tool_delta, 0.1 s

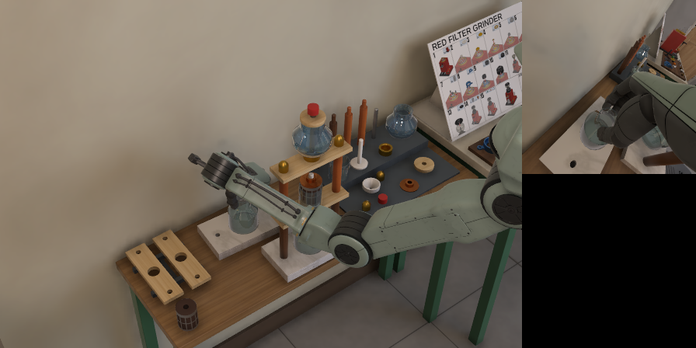R -80 1387 1397, -15 98 14, 70 0 71, 35, tips 19 29 149, 31 82 150, 7 84 149, -14 51 67. Base. Camera 1509, -2 68 73, 100 2 0

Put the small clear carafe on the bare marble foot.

R499500501500500500485t502515497i499492498m500493498r500500500
